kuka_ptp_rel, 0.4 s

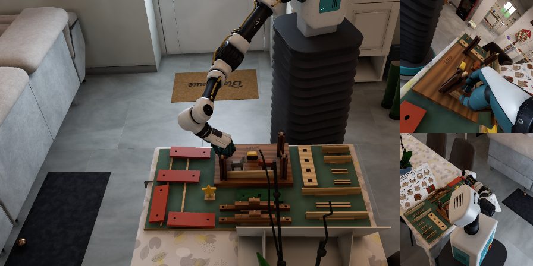R joints 23 49 50 82 -94 -104, 365 -531 97, 2 3 -100, 27 96 3, 13, tips 15 33 124, 24 61 125, 7 61 125, -10 40 65, -22 39 58. Torso joints 440. Base. Camera 1526 -755 1254, -75 9 -66, 20 98 -9

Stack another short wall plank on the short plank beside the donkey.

PTP_REL {A1 -18.02, A2 14.22, A3 24.99, A4 18.10, A5 14.08, A6 20.89}
GRIP(20.8)
SET_thumb({thumb_x 0.7, thumb_y -4.4, thumb_z -0.1})
SET_index({index_x 0.0, index_y 3.9, index_z 0.0})
SET_middle({middle_x 0.0, middle_y 3.9, middle_z 0.0})
SET_ring({ring_x 0.0, ring_y -0.2, ring_z 1.6})
